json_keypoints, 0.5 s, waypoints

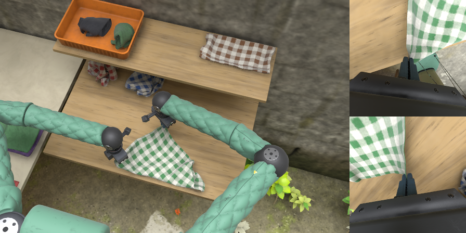R 747 -53 80, 1 0 -100, 55 83 0, 2. L 535 89 81, 0 0 -100, -55 -83 0, 3. Base. Camera -19 -317 1705, 45 12 -89, 28 -96 1
{"right": {"points": [746.1, -52.7, 200.4, 740.8, -62.1, 80.4, 752.9, -43.8, 80.4]}, "left": {"points": [534.9, 89.3, 201.3, 528.8, 79.5, 81.3, 541.2, 98.3, 81.3]}, "base": [0.0, 0.0, 0.000]}

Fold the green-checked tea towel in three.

{"right": {"points": [741.5, -61.7, 216.7, 735.6, -70.8, 96.8, 748.0, -53.7, 96.7]}, "left": {"points": [536.4, 87.8, 217.6, 530.0, 79.9, 97.6, 542.1, 96.6, 97.6]}, "base": [0.0, -0.1, -0.001]}
